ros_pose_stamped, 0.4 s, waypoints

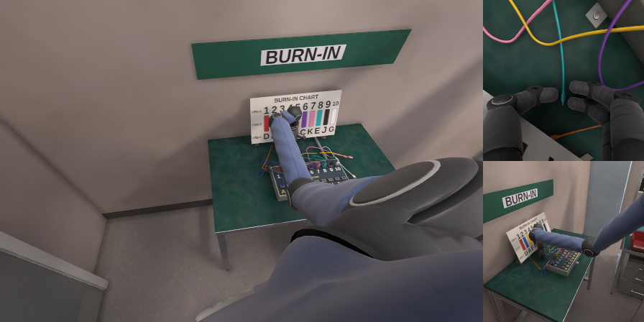R 668 -759 8, -5 -1 -100, -25 97 0, 16, tips 0 -20 158, 15 19 160, -15 18 160. Base. Head -35 50. Camera 119 -53 953, 52 -36 -77, -57 -82 0
pose: {position: {x: 0.6681, y: -0.7589, z: 0.0075}, orientation: {x: 0.128, y: -0.992, z: 0.003, w: 0.024}}
gripper: {position: 0.0161}
thumb: {thumb_x: 0.0000, thumb_y: -0.0201, thumb_z: 0.1583}
index: {index_x: 0.0152, index_y: 0.0187, index_z: 0.1597}
middle: {middle_x: -0.0152, middle_y: 0.0183, middle_z: 0.1598}
base: {forward: 0.0000, left: 0.0000, turn_left: 0.000}
head: {pan: -0.610, tilt: 0.874}

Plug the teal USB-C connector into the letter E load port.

pose: {position: {x: 0.6604, y: -0.7288, z: 0.0018}, orientation: {x: 0.197, y: -0.980, z: 0.001, w: 0.023}}
gripper: {position: 0.0162}
thumb: {thumb_x: 0.0000, thumb_y: -0.0196, thumb_z: 0.1584}
index: {index_x: 0.0152, index_y: 0.0190, index_z: 0.1599}
middle: {middle_x: -0.0152, middle_y: 0.0186, middle_z: 0.1599}
head: {pan: -0.607, tilt: 0.873}
